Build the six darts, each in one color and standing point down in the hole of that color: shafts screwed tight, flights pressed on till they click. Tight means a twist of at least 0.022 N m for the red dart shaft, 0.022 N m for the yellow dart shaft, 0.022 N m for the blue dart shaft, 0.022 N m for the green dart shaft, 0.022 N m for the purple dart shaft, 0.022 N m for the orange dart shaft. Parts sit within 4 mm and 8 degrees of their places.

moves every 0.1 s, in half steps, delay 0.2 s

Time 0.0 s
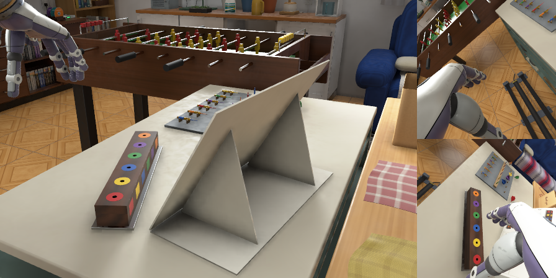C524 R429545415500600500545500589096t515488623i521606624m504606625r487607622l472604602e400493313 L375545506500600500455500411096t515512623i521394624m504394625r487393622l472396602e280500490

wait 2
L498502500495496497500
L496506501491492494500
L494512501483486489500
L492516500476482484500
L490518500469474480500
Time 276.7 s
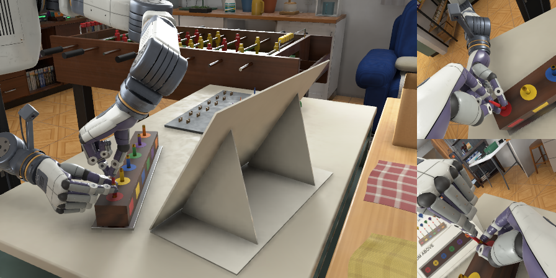C524 R454594410594527519519500402000t516536624i517553625m506545563r490543556l478542551e323597428 L455585410500600499599500490000t513458622i517448625m507455565r490458558l478459552e467528482

L502500502500490500500t501503501i500498500m500500502r500500502l500500502
L502502500500452500500t499500500m499500502r500500502l500500502
L502502500500414498500t500499500r500500502e550504584
L503500504500394500500
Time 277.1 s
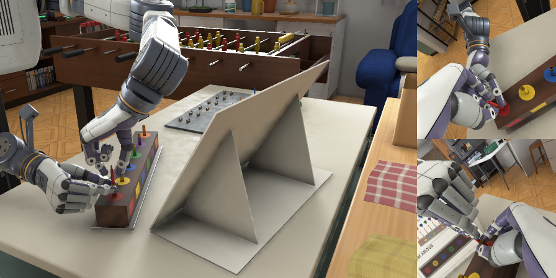C524 R454594409594527519519500402000t516536624i517554625m506545563r490543556l478542551e323597428 L455585410500600500600500492006t515469625i516439625m507456573r490459563l479461558e468528483

L503498504498392500500t500499500r500501501e547488599
L500500500498398500500r500501501
L498498498498406500500e527456560
L498500500498416500500
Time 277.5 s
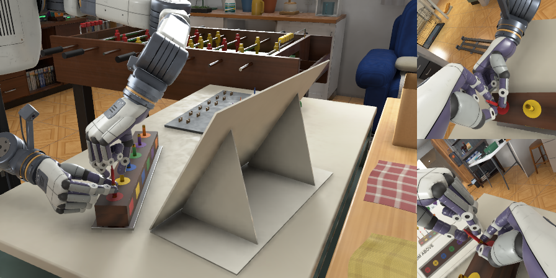C524 R454594410594527519519500402000t516536624i517554625m506545563r490543556l478542551e323597427 L456585410501600501583499556005t515467625i516439625m506456574r490459565l478461559e477528501

L500498500498426500500e511444522
Re500500500 L500500500498434500500e506440507
L500498500498434500500
L498502502498432502500
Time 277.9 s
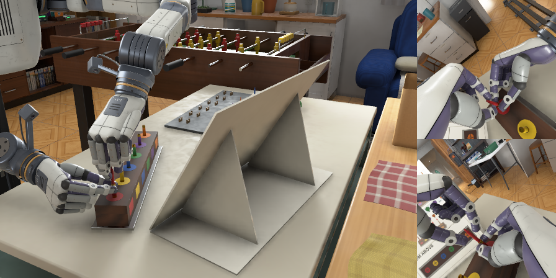C524 R454594409594527519519500402000t516536624i517554625m506545563r490543556l478542551e323597428 L456585410501600501536499593004t515467625i516439625m506456574r490460566l478461560e481519510

L498498500498432500500
L500502500500428500500
L502500500500414500500e489522466
L500500498500398500500
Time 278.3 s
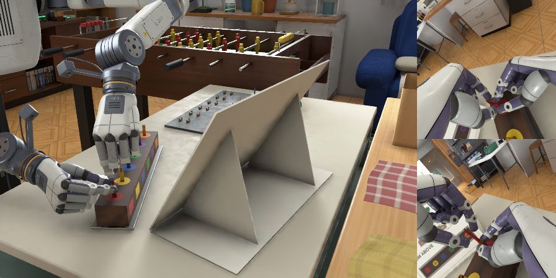C524 R454594409594527519519500402000t516536624i517554625m506545563r490543556l478542551e323597427 L456585411500600500490500600004t515467625i516439625m506456574r490460566l478461560e481513510

L498500498500392500500e473518428
L500498500500388498500
L500500500500388498500e458518415
L498500500500398500500
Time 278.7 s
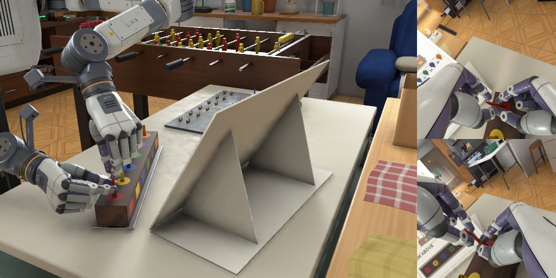C524 R454594410594527519519500402000t516536624i517554625m506545563r490543556l478542551e323597427 L456585411500600500430500572004t515467625i516439625m506456574r490460566l479461560e478517500

Rt503513496 L498500500502432500500
hold
L500502502502494500500
hold
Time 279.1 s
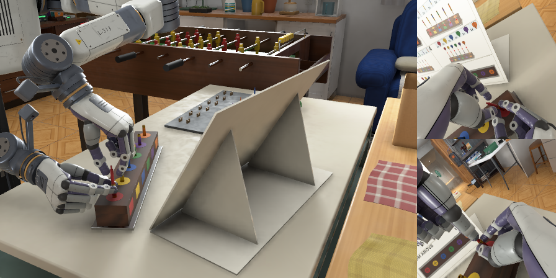C524 R454594409594527519519500402000t516536624i517554625m506545563r490543556l478542551e323597428 L456585410500600499401501513004t515467625i516439625m506456574r490460566l479461560e471521486

hold
L498500498
L497500496
hold
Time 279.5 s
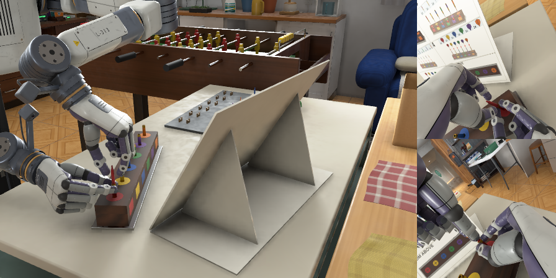C524 R454594410594527519519500402000t516536624i516554626m506545563r490543556l478542551e323597428 L456585411501600499401501510004t515467625i516439625m506456574r490460566l479461560e470522485

hold
hold
Lt500494500i500504500
hold
Lt500494500i500504500
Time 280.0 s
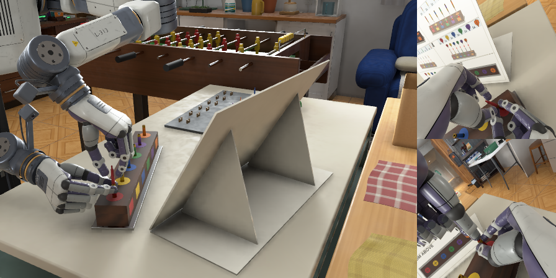C524 R454594409594527519519500402000t516536624i516554626m506545563r490543556l478542551e323597427 L456585410501600500401501510004t515467625i516439625m506456574r490460566l479461560e470522485

Lt500494500i500505500
Lt500499499
Lt500495498i500503498
Lt501491497i501507497m500500498r500499498l500500498
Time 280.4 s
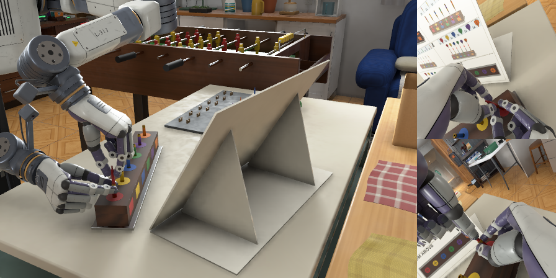C524 R454594409594527519519500402000t516536624i516554626m506545563r490543556l478542551e323597427 L456585410501600500401501510000t515461625i516443626m506456574r490460566l479461560e470522485

Rt501512496 Lt502486495i502510495m501500497r500500497l501500497
hold
Lt501488496i502511496m500500497r500500497l501499497
Lt501490497i502509497m500500497r500500497
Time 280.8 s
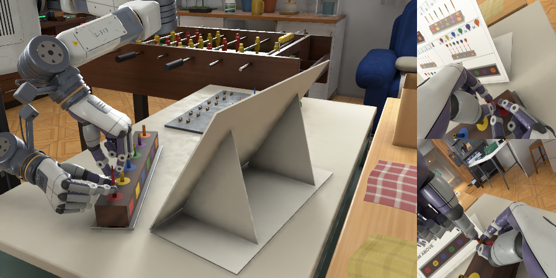C524 R454594409594527519519500402000t516537624i516554626m506545563r490543556l478542551e323597427 L456585410501600500401501510000t515460624i516444625m506456572r490460564l479461557e470522485

Lt501494498i501506498m500500497l500500498
L500500500500524500500t501495499i501505499m500500497r500500497l500500498
L502500500500564500500i500505499m500500497r500499498e530482547
L502500500502596500500l500499499
